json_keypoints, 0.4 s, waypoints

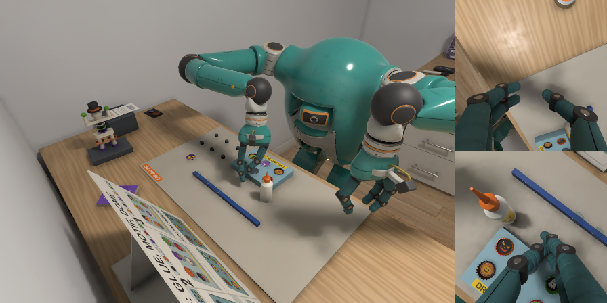R 462 29 47, 28 18 -94, 65 -76 5, 0, tips 0 24 139, 12 24 157, -12 24 157. L 428 319 117, 0 0 -100, 89 -45 0, 34, tips 0 26 146, 12 -25 147, -12 -25 147. Base. Camera 880 442 557, -51 -63 -59, -75 66 -5
{"right": {"points": [427.8, 7.5, 160.1, 455.2, 37.1, 46.7, 468.2, 21.9, 47.6], "thumb": [0.0, 24.3, 138.9], "index": [11.5, 23.6, 156.5], "middle": [-11.5, 24.3, 156.7]}, "left": {"points": [427.9, 319.3, 237.2, 452.0, 307.2, 117.1, 403.4, 331.4, 117.2], "thumb": [0.0, 26.4, 145.9], "index": [11.5, -24.9, 146.6], "middle": [-11.5, -25.0, 146.7]}, "base": [0.0, 0.0, 0.000]}

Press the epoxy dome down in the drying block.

{"right": {"points": [426.3, 7.7, 155.8, 453.8, 37.2, 42.3, 466.8, 22.0, 43.3], "thumb": [0.0, 32.1, 132.5], "index": [11.5, 19.0, 155.3], "middle": [-11.5, 19.9, 155.8]}, "left": {"points": [428.6, 318.7, 237.4, 452.4, 306.9, 117.3, 403.6, 331.2, 117.6], "thumb": [0.0, 26.6, 146.1], "index": [11.5, -25.0, 146.5], "middle": [-11.5, -24.3, 146.6]}, "base": [0.3, 0.4, 0.000]}
